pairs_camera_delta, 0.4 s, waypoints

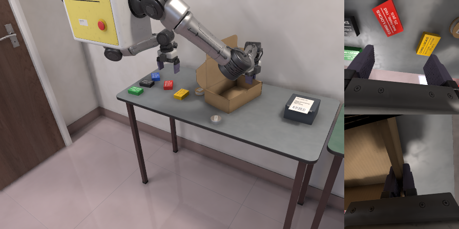R 409 -177 1441, 9 83 56, 78 -40 48, 9. L -18 -248 1476, 9 83 56, 81 27 -52, 94. Camera 753, -9 -83 -56

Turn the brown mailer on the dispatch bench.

R: position x=+12 y=+43 z=-65 rotation rx=+2.4 ry=+22.7 rz=+15.4 grip=-9 | L: position x=+0 y=+0 z=+0 rotation rx=+0.1 ry=+0.0 rz=+0.0
